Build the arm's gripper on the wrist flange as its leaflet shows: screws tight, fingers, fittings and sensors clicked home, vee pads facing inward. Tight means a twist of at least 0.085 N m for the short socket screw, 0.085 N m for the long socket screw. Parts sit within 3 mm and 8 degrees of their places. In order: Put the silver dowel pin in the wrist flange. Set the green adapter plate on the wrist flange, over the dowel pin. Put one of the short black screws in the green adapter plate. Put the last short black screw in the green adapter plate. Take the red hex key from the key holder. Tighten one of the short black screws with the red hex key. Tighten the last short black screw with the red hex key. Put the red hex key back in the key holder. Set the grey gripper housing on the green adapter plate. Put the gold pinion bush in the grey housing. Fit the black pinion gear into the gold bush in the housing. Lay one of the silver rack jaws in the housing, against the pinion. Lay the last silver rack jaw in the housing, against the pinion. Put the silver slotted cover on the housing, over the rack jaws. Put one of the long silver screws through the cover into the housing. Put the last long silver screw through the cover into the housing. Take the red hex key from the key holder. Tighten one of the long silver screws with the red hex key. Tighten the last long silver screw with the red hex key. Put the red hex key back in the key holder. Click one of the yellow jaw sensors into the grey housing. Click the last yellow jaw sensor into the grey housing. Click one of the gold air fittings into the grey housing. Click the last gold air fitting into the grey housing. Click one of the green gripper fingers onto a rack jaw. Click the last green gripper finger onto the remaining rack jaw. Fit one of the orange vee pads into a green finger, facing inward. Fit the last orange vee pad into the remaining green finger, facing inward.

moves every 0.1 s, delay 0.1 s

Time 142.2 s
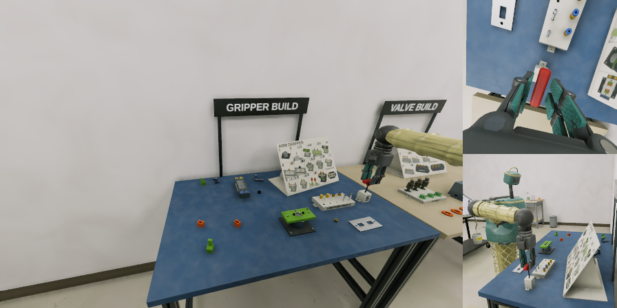C523 R677602420500600500479500598034e656542302

R465459504500491500540
R449469507500487500540
R440481508500484500528e490488506
R437490508499483500500e490493508
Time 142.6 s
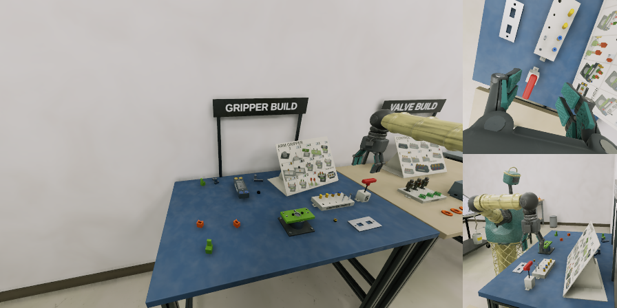C523 R662588422500600500467500594080e652537302

R437496508499483500500e489494510
R438500509500483501500e488494512
R441503508500483501500e487495513
R441504509500482501500e484495516
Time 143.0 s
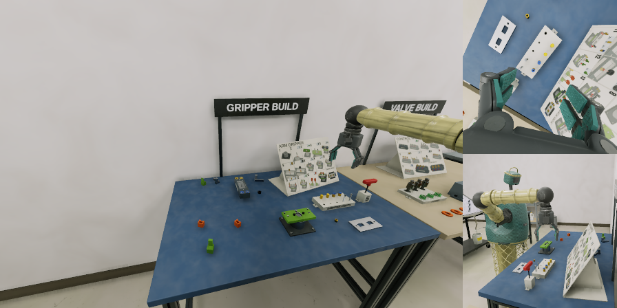C523 R633584426501600500441501581090e647532308

R439502509500483501500e483495517
R437500508500483501500e481495518
R436500508500483501500e478494520
R438501509500483500500e476495521
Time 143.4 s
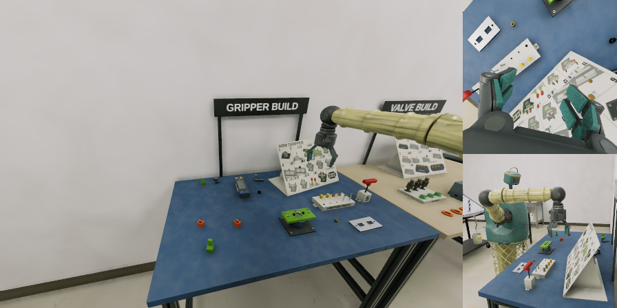C523 R606585430501600500422501562090e638529316

R437501509500483500500e474495521
R437502509500483501500e473497522
R438501508500483501500e472497522
R438500508500482501500e470498522
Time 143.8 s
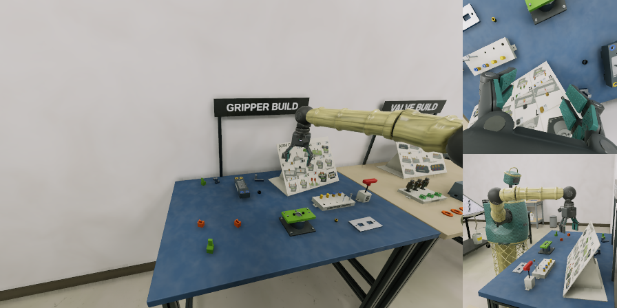C523 R579586434501600500408501539090e626527326

R439501509500483501500e468499521
R439501509501484501500e467500521
R438502508501483500500e464501522
R439503508500483500500e463503521
